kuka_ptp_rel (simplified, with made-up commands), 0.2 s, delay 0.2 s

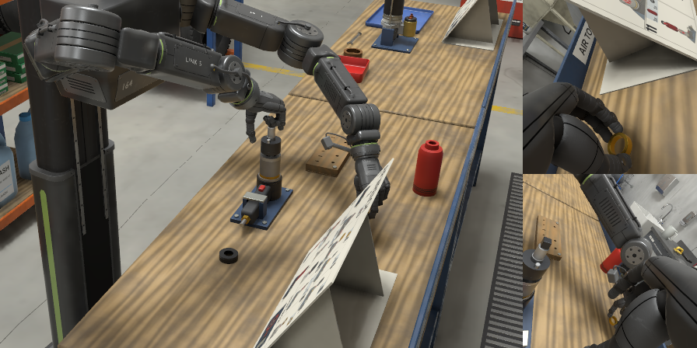R joints 121 37 -125 123 80 -19 33, 435 -2 251, 3 17 -98, 46 87 17, 38, tips 12 5 104, 13 73 106, 6 36 62, -8 34 55, -18 33 50. L joints 71 31 -89 70 82 -39 -9, 628 105 65, 1 1 -100, -69 72 0, 20, tips 13 -22 104, 20 -54 106, 6 -54 106, -8 -35 51, -18 -34 46. Torso joints 790. Base. Camera 1070 -1224 920, -41 77 -49, 87 48 4

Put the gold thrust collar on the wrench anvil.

R: GRIP(37.9)
L: PTP_REL {A1 0.75, A2 3.58, A3 1.67, A4 5.93, A5 4.08, A6 -4.47, A7 -6.69}
L: GRIP(5.2)
